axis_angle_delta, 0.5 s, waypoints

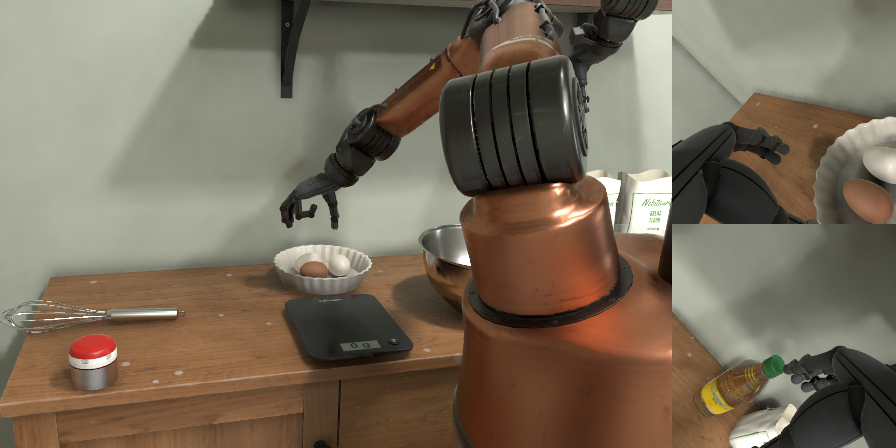R 566 -259 1165, 0 0 -100, 100 0 0, 81, tips 13 -10 103, 18 89 104, 3 90 105, -11 90 102. L 619 214 943, 24 -7 -97, -37 -93 -2, 70, tips 13 2 105, 20 -81 105, 5 -81 105, -9 -34 55. Camera -474 480 1280, 92 -26 -29, -26 -96 3

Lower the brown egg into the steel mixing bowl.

right position: 0.1 0.0 0.0
left position: 3.6 -1.3 -8.0; rotation: -0.17 -0.12 0.98 11.3; gripper: 6.9; index: 0.0 0.0 0.0; middle: 0.0 0.0 0.0; ring: 0.0 0.0 0.0
